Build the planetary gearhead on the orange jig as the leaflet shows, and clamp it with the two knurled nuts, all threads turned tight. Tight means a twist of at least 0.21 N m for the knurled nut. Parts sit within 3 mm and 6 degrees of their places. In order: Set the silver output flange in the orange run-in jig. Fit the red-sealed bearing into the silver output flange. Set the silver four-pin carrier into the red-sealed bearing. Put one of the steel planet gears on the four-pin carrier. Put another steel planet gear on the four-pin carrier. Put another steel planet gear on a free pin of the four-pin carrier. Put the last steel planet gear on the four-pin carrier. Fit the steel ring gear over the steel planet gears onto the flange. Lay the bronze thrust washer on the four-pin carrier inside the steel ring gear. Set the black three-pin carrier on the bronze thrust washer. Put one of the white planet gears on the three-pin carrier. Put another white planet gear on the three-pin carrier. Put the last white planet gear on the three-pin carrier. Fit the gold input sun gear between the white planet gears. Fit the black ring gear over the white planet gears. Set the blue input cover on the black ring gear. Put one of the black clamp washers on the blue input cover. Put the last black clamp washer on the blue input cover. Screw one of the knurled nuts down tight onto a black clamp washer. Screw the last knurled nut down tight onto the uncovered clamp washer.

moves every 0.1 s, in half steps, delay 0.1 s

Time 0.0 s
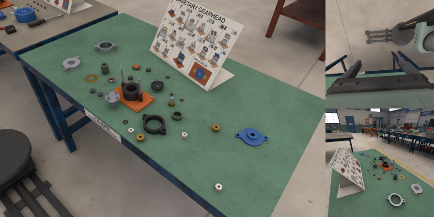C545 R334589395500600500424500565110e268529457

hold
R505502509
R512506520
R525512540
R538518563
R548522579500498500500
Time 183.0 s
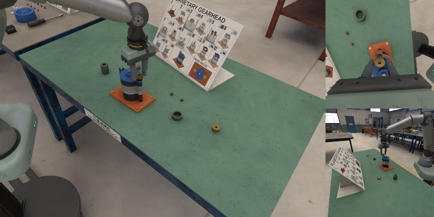C545 R484640430500600500428500431037e400555409

R500500500500384500500e507496481
R500500500500384500500
R500500500500412500463
R500500498500460500500
hold
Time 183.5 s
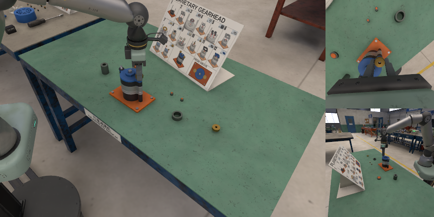C545 R484639430500600499514499401029e402554403

hold
R500500500502526500500
R500500500502572500500
R500500500500606500500e492504523
R500500500500616500500
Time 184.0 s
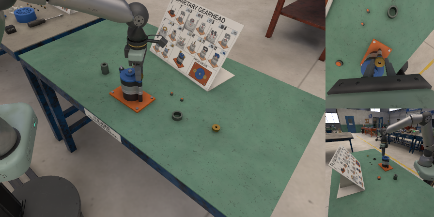C545 R484639430500600500479500402029e401554404

R500500500500616500500
R500500500500614500500e492506525
R500500500500614500500
R500500500500616500500
R500500500500616500500
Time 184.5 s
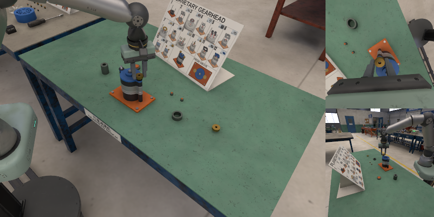C545 R484640430500600500403500475029e399555410

R500500500500614500500e491508531
R500500500500614500500
R500500500500616500500
R500500500500616500500e491514531
R500500500500614500500
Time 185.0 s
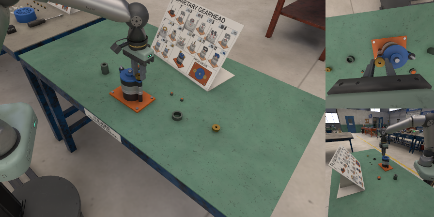C545 R484640430500600500443500582029e397558420

R500500500500614500500
R500500498500616500500e493518535
R500500498500616500500
R500500500500614500500
R500500500500614500500e494524538
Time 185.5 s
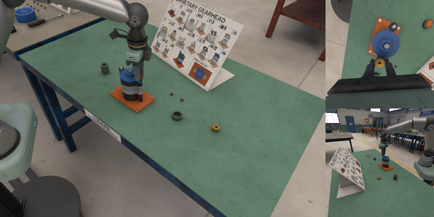C545 R484640430500600500547500588029e395563429

R500500498500616500500
R500500498500616500500
R500500500500616500500e496532538
R500500500500616500500
R500500500498614500500
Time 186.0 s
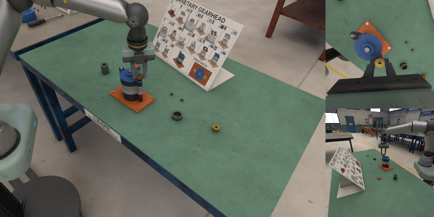C545 R484640430500600501600500508029e394569437

R500500500498614500500e501538536
R500500500500616500500
R500500500500616500500
R500500500500616500500e506540529
R500500500500614500500
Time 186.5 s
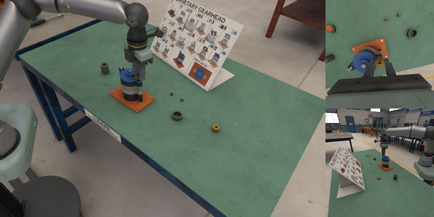C545 R484640430500600500542500409029e395581447

R500500500500614500500
R500500500500590500500e505530519
R500500500500542500500
hold
hold
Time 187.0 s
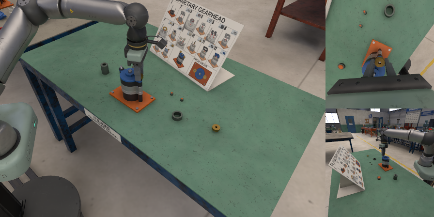C545 R484640430500600500481500402029e396587451

R500500500500500500510
R500500500500500500508
hold
hold
R500500500500492500500
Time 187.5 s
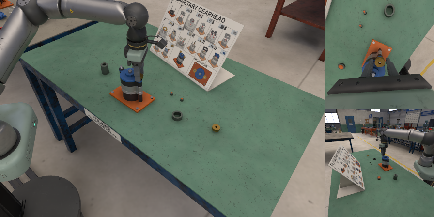C545 R484640430500600500481500402037e396587451

R500500500500452500500
R500500500500408500500
R498500500500388500500e495468479
R498500500500384500500
R500500500500386500500
